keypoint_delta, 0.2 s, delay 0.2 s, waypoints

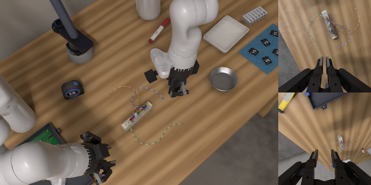R -137 791 233, 34 89 31, -35 -19 92, 36. L 53 801 437, -11 99 -10, -32 6 95, 8. Camera 948, -6 88 47, 100 6 0

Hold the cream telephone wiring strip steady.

R492546550534475528507487515 L469517514483498495502500495
